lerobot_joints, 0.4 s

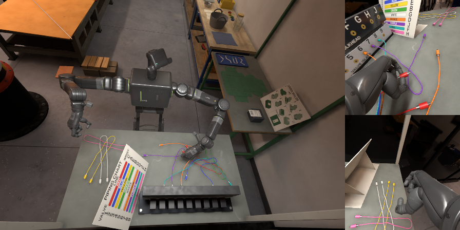R joints 143 93 -111 129 80 -84 73, 369 -365 1169, 17 31 -94, 87 -50 -1, 25, tips 16 19 106, 16 74 108, 6 44 74, -10 40 66, -21 39 60. L joints 63 76 -84 104 117 -45 -30, 377 283 902, -25 -25 -93, -71 70 0, 2, tips 18 -34 105, 18 -58 108, 7 -45 63, -10 -42 57, -22 -41 51. Torso joints 338. Base. Camera 821 5 2057, -56 14 -81, 3 99 15
{"right_j1.pos": 142.5, "right_j2.pos": 92.8, "right_j3.pos": -111.2, "right_j4.pos": 129.5, "right_j5.pos": 80.4, "right_j6.pos": -84.0, "right_j7.pos": 73.4, "right_grip.pos": 26, "right_thumb_x.pos": 16.1, "right_thumb_y.pos": 19.2, "right_thumb_z.pos": 106.2, "right_index_x.pos": 16.4, "right_index_y.pos": 74.1, "right_index_z.pos": 107.5, "right_middle_x.pos": 6.4, "right_middle_y.pos": 43.6, "right_middle_z.pos": 73.7, "right_ring_x.pos": -9.7, "right_ring_y.pos": 40.1, "right_ring_z.pos": 66.2, "right_little_x.pos": -21.5, "right_little_y.pos": 39.1, "right_little_z.pos": 59.6, "left_j1.pos": 63.5, "left_j2.pos": 76.3, "left_j3.pos": -83.6, "left_j4.pos": 103.7, "left_j5.pos": 117.0, "left_j6.pos": -45.1, "left_j7.pos": -29.9, "left_grip.pos": 2, "left_thumb_x.pos": 18.0, "left_thumb_y.pos": -34.3, "left_thumb_z.pos": 105.4, "left_index_x.pos": 18.4, "left_index_y.pos": -57.9, "left_index_z.pos": 107.6, "left_middle_x.pos": 6.6, "left_middle_y.pos": -44.9, "left_middle_z.pos": 63.0, "left_ring_x.pos": -10.4, "left_ring_y.pos": -42.1, "left_ring_z.pos": 56.5, "left_little_x.pos": -21.8, "left_little_y.pos": -41.3, "left_little_z.pos": 50.8, "t1.pos": 337.7, "forward.pos": 0.0, "left.pos": 0.0, "turn_left.pos": 0.0}

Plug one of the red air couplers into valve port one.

{"right_j1.pos": 142.5, "right_j2.pos": 92.8, "right_j3.pos": -111.2, "right_j4.pos": 129.5, "right_j5.pos": 80.3, "right_j6.pos": -84.0, "right_j7.pos": 73.4, "right_grip.pos": 26, "right_thumb_x.pos": 16.6, "right_thumb_y.pos": 19.2, "right_thumb_z.pos": 105.9, "right_index_x.pos": 15.9, "right_index_y.pos": 74.3, "right_index_z.pos": 107.4, "right_middle_x.pos": 6.4, "right_middle_y.pos": 43.6, "right_middle_z.pos": 73.8, "right_ring_x.pos": -9.8, "right_ring_y.pos": 40.1, "right_ring_z.pos": 66.3, "right_little_x.pos": -21.5, "right_little_y.pos": 39.5, "right_little_z.pos": 59.0, "left_j1.pos": 66.4, "left_j2.pos": 81.8, "left_j3.pos": -82.5, "left_j4.pos": 107.3, "left_j5.pos": 108.6, "left_j6.pos": -41.3, "left_j7.pos": -9.5, "left_grip.pos": 0, "left_thumb_x.pos": 18.0, "left_thumb_y.pos": -38.0, "left_thumb_z.pos": 103.1, "left_index_x.pos": 19.1, "left_index_y.pos": -51.9, "left_index_z.pos": 104.1, "left_middle_x.pos": 6.6, "left_middle_y.pos": -45.0, "left_middle_z.pos": 63.0, "left_ring_x.pos": -10.6, "left_ring_y.pos": -42.3, "left_ring_z.pos": 56.4, "left_little_x.pos": -21.2, "left_little_y.pos": -40.9, "left_little_z.pos": 51.0, "t1.pos": 337.7, "forward.pos": 0.0, "left.pos": -0.1, "turn_left.pos": 0.0}
